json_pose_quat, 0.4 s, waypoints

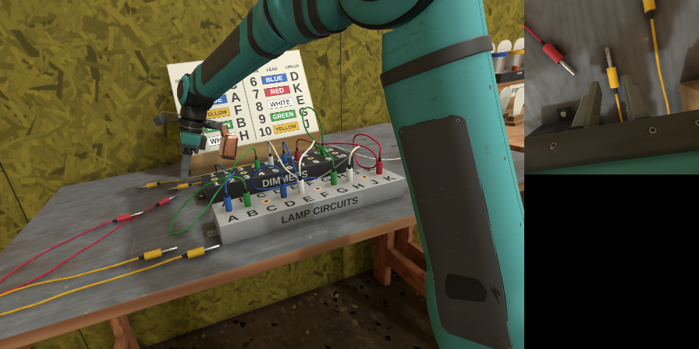R 774 172 47, 8 33 -94, 97 -26 -1, 28. Camera 4 355 312, 81 -46 -36, -53 -84 -11
{"arm": {"position": [0.774, 0.172, 0.047], "rotation": [0.108, -0.781, -0.600, -0.136], "gripper": 0.028}}

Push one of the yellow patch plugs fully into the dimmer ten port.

{"arm": {"position": [0.774, 0.173, 0.016], "rotation": [0.146, -0.774, -0.587, -0.190]}}
